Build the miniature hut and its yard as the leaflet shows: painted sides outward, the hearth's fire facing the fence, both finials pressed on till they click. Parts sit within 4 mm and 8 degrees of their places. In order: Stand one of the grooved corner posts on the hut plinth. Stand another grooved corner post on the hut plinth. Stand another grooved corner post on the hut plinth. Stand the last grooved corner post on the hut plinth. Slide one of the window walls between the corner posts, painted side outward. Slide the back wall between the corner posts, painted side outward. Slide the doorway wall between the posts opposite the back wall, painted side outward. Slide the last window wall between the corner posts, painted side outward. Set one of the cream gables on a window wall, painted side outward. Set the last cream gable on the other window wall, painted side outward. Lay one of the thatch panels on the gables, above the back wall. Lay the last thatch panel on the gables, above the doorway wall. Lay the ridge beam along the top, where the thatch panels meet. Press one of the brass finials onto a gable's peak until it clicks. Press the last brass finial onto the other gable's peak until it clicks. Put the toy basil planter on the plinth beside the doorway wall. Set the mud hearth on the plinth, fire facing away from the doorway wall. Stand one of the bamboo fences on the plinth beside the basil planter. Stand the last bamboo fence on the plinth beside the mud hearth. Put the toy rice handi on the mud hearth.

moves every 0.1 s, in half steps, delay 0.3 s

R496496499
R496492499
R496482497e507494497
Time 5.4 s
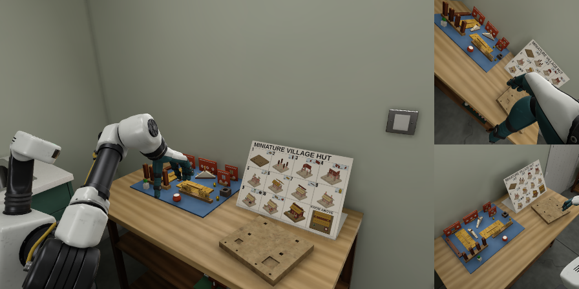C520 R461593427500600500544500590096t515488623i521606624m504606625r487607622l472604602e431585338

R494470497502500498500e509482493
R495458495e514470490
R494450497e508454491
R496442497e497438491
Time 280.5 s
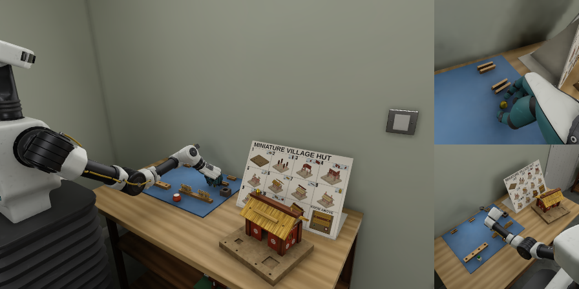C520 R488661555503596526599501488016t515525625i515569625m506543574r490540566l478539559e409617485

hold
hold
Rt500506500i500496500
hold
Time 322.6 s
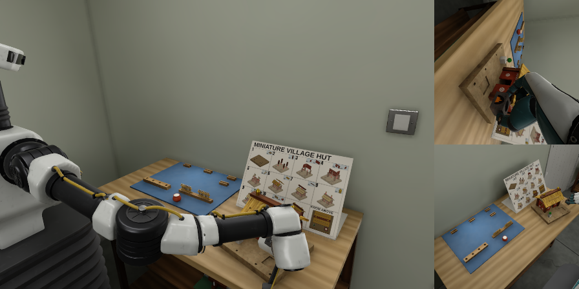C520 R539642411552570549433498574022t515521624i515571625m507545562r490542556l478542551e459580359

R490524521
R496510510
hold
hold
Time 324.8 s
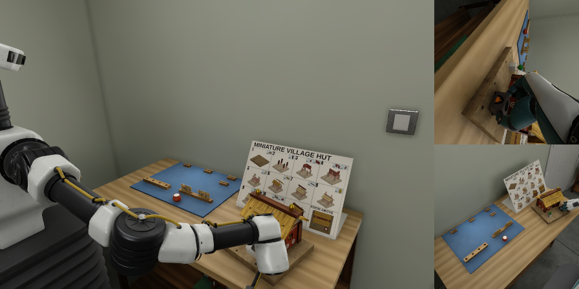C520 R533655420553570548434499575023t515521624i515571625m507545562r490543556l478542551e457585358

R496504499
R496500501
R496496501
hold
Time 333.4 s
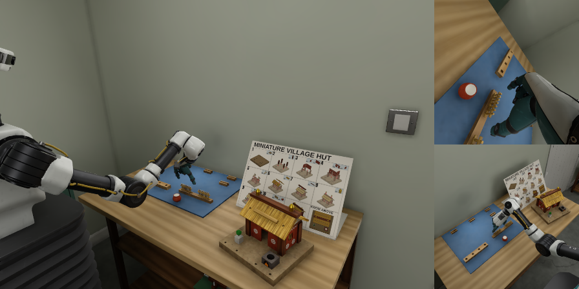C520 R455644538515597521420499560058t515497625i515596626m506544574r490541566l478539560e416615460

hold
hold
R496512499
R496528499
R496536499
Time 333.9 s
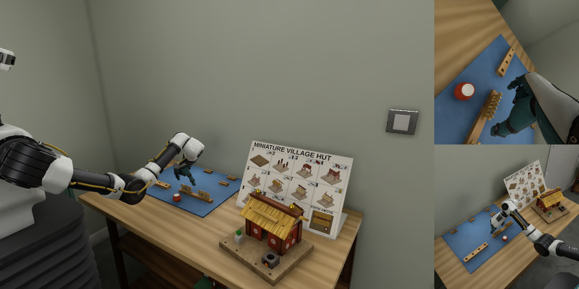C520 R454647540516597521420500560058t515497625i515596626m506544574r490541566l478539560e415613462

R496528499
R496516499
hold
hold
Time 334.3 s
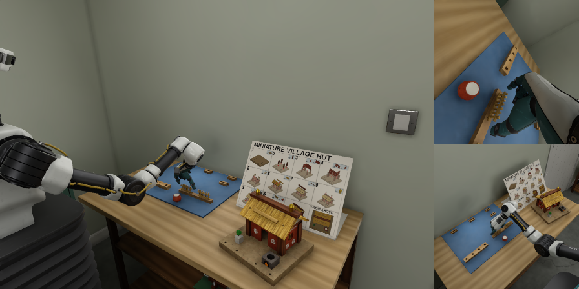C520 R454653540515597521420500560058t515497625i515596626m506544574r490541566l478539560e415614462

hold
Rt500503500i501496500
hold
Rt500503500i500496500
Rt500503500i500496500
Ri500496500
Rt500503500i500496500
Ri500496500
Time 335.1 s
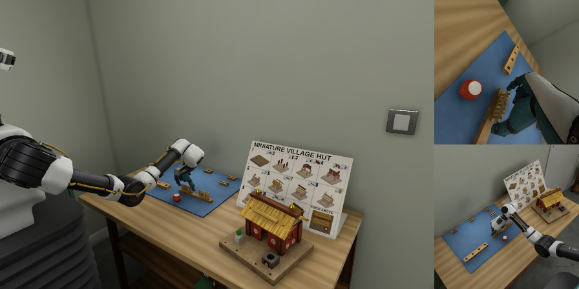C520 R454654540516597521420500560053t515500625i515592626m506544574r490541566l478539560e414615462

Rt500503500i500496500
Rt500499500i500499500
Rt500504500i500495500m500500499r500500499l501501499
Rt499508500i500492500m500500497r500500497l501500497
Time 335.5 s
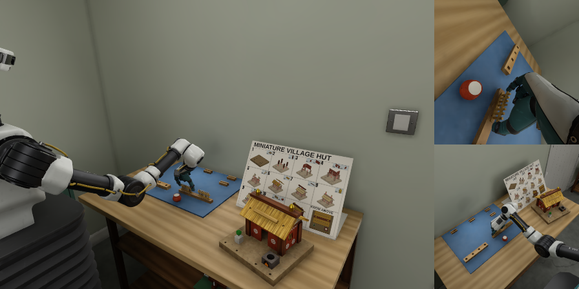C520 R454654540516597521420500560048t516503625i515588626m506544574r490541566l478539560e414615462

hold
Rt500508500i501491500m500500497r500500497l501500497
Rt501508500m500500497r500500497l501500497
Rm500500497
Rm500500497r500500497l500500498
R498486500m500500497r500500497l500500498
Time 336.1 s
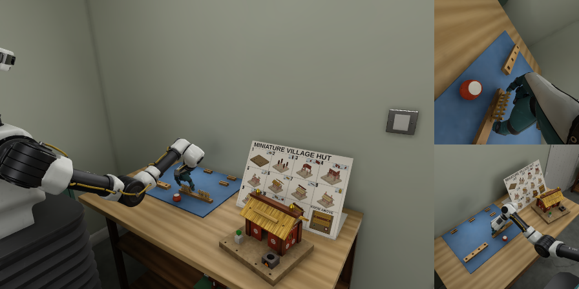C520 R454654540516597521420500560046t515504625i515587625m506544571r490540563l479539557e414615462

R498470500
R502456490m500500497r500501497l500501498
R509452471
R520458445500502500500
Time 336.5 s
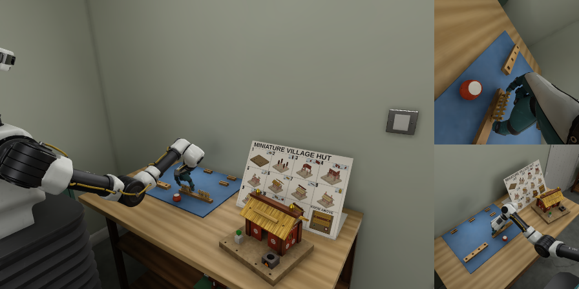C520 R454654540515597521420500560046t516504625i516587625m506544567r490540560l479539554e414615462

R531464418500506500500i500491500m500501498r499501499l500501499
R538474399500508500500
R543482392500506502500
R544488390498506502500r500502499l500501500
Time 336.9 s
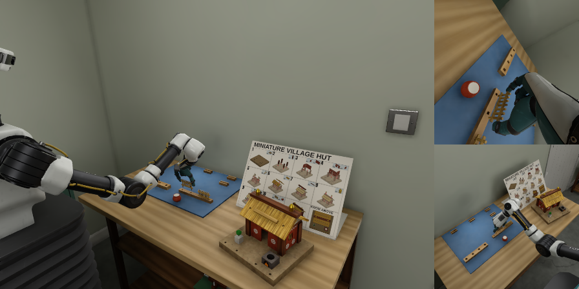C520 R456646535516596521420500560046t516504625i516587625m506544565r490541557l479540552e416616459

R544492390498506500500
R541494391500508500500
R541496391500508500500
R541498391500506502500
